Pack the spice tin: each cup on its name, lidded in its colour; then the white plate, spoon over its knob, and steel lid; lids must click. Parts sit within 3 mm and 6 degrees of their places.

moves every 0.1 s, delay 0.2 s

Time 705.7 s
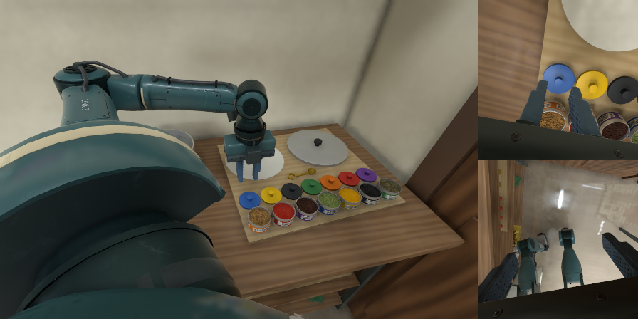C541 R598560243501600501556500417110e614526172 L507601348500600500597500522029e433540344 E555540

R502500464 L502511500
R502500469 L501510500
R502500475 L500509500
R501500483 L501506501
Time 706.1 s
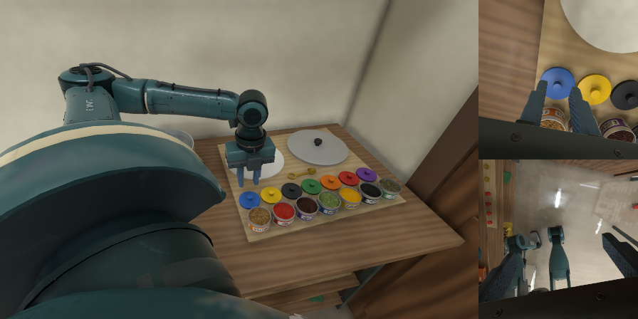C541 R599560229501600500557500418110e610528157 L508606348500600500598500521029e434541345 E555540

R501500489 L501504501
R501500494
R500500498
L500500500
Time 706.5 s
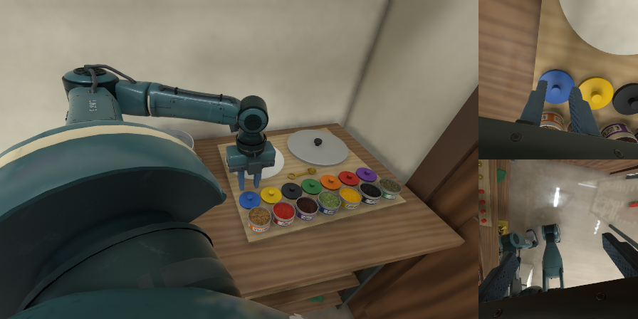C541 R599560222501600500557500418110e608529152 L508608348500600500598500521029e434542345 E555540

hold
L500501499
L501505494
L502509489
L502514490
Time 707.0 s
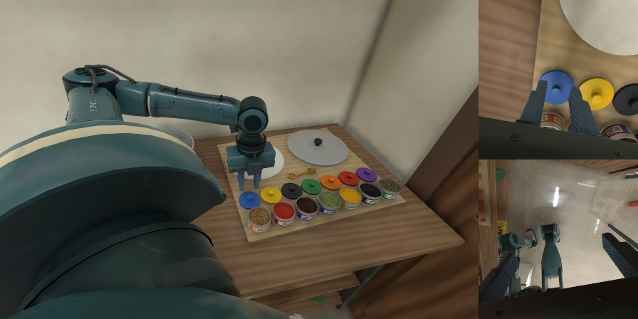C541 R599560222501600500557499418110e608529152 L508609347500600500598500521029e434542345 E555540

L501517495
L500514498
L500509500
L500504500
